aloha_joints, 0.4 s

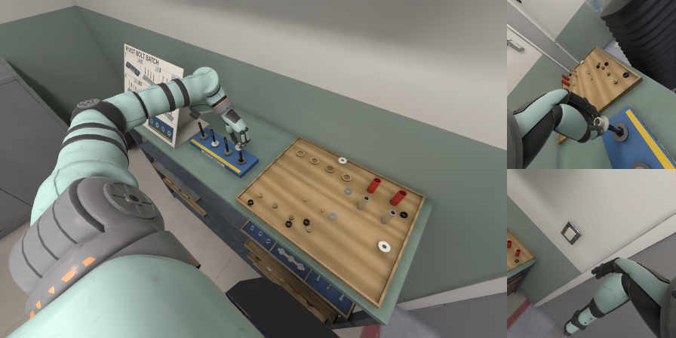R joints 104 99 -51 105 140 -117 75, 405 -351 507, 0 0 -100, 100 0 0, 81, tips 13 -10 103, 18 89 104, 3 90 105. L joints 31 79 -32 81 147 -90 -58, 430 428 109, 0 0 -100, -14 99 0, 8, tips 12 -28 105, 20 -51 105, 5 -46 105. Torso joints 279. Base. Head 40 47. Camera 98 52 581, 45 44 -77, 64 -76 -6
[0.542, 1.385, -0.559, 1.411, 2.565, -1.570, -1.014, 0.10, 0.012, -0.028, 0.105, 0.020, -0.051, 0.105, 0.005, -0.046, 0.105, 1.809, 1.729, -0.891, 1.839, 2.440, -2.046, 1.305, 1.00, 0.013, -0.010, 0.103, 0.018, 0.089, 0.104, 0.003, 0.090, 0.105, 0.279, 0.000, 0.000, 0.000, 0.702, 0.819]

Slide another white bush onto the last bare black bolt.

[0.533, 1.369, -0.560, 1.399, 2.549, -1.561, -1.029, 0.00, 0.012, -0.032, 0.104, 0.020, -0.048, 0.105, 0.005, -0.044, 0.105, 1.810, 1.728, -0.891, 1.839, 2.440, -2.046, 1.305, 1.00, 0.013, -0.010, 0.103, 0.018, 0.089, 0.104, 0.003, 0.090, 0.105, 0.279, 0.000, 0.000, 0.000, 0.701, 0.819]
